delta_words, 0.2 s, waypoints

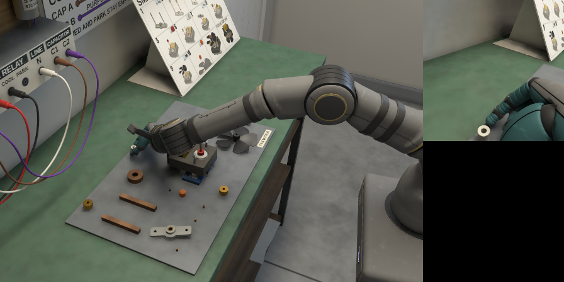R -163 728 858, -63 77 10, 14 0 99, 14, tips 12 21 104, 13 58 106, 5 36 62. Base. Camera 1608, 2 63 77, 100 -3 0

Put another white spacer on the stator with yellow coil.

R right 0 close 7t500504501i500494500m500500500 B500500500
